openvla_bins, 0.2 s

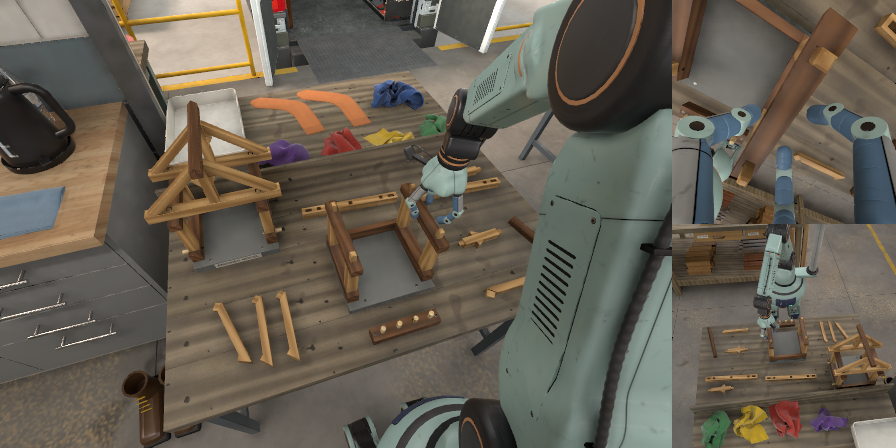R 215 -32 715, -6 61 79, 95 -20 23, 51, tips 0 -34 147, 29 17 146, -28 17 146. Base. Head -17 53. Camera 1526, 0 -61 -80

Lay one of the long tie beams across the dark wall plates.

130 115 112 128 126 125 93 128 128 128 128 128 128 127 127 128 128 128 128 128 128
